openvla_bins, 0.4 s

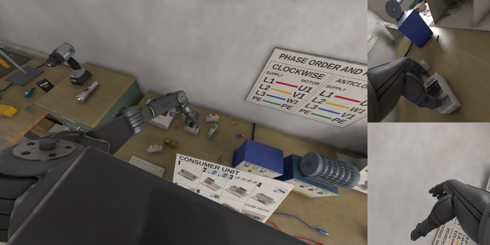R 502 -118 103, -16 -87 46, 97 -7 22, 81, tips 13 -10 103, 18 89 104, 3 89 105, -11 90 102, -24 88 86. L 50 14 809, 0 53 85, -89 -38 25, 36, tips 13 -7 105, 13 -73 106, 5 -37 62, -9 -34 55, -18 -33 50. Base. Head 22 58. Camera 1546, 0 -53 -85

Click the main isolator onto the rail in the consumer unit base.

128 128 128 128 128 128 255 128 128 128 128 128 128 128 128 128 128 128 128 128 128 128 129 129 130 128 128 128 91 128 125 128 128 131 128 128 128 128 128 128 128 128 128 128 128 128 128 128 128
